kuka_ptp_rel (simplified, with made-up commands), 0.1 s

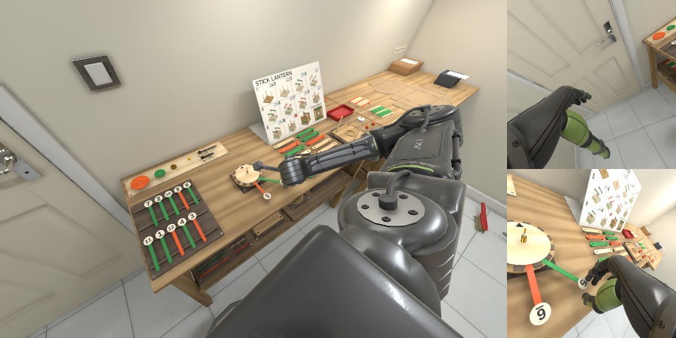R joints 61 85 -98 129 24 -82 119, 331 -435 45, 2 -6 -100, 55 -84 6, 22, tips 15 28 124, 24 65 125, 6 65 125, -10 40 66, -21 40 59. L joints -23 73 69 113 85 -100 8, 324 493 344, 0 0 -100, -100 0 0, 96, tips 15 12 123, 21 -106 124, 4 -106 125, -13 -107 122, -28 -104 102. Torso joints 445. Base. Head -41 48. Camera 80 -51 606, 50 -44 -74, -66 -75 0

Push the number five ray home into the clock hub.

R: PTP_REL {A1 -0.80, A2 0.34, A3 -0.45, A4 -0.14, A5 -0.71, A6 0.72, A7 1.15}
R: GRIP(21.8)
R: SET_thumb({thumb_x 0.5, thumb_y 4.3, thumb_z -1.0})
R: SET_index({index_x -0.5, index_y -2.0, index_z -0.5})
R: SET_middle({middle_x 0.0, middle_y -1.6, middle_z -0.5})
